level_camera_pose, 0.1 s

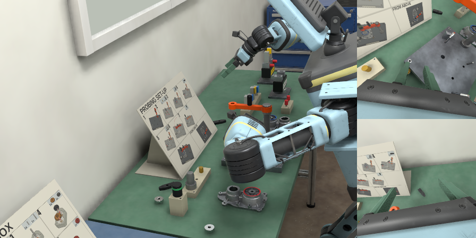R 153 651 1921, -71 68 17, 23 0 97, 110. L 140 820 1527, -18 72 67, 97 0 26, 36. Base. Camera 902, -3 41 91, 100 8 0
R538663730429568517523500597110 L535705632482572567597500526036 B500500500

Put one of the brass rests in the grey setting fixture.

L533706630491568572599500512036
